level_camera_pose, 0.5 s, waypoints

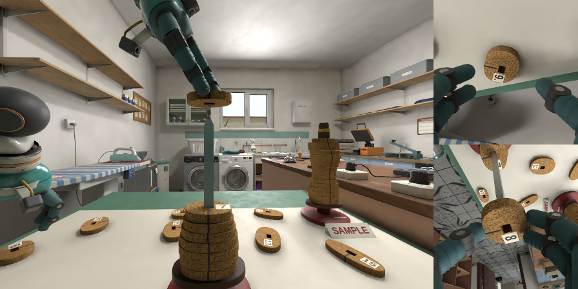R -16 -78 221, 47 88 3, 15 -11 98, 39, tips 0 -29 145, 12 27 146, -12 25 146. L -383 162 287, -37 89 26, -45 8 -89, 60, tips 0 39 146, 12 -38 147, -12 -38 147. Base. Head -1 0. Camera 232, 0 0 100, 100 0 0
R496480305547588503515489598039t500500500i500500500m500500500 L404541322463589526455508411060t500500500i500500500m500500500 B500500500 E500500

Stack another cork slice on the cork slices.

R496505305547588503515489598023t500509498i500493498m500495499 L404541322463589526455508411061
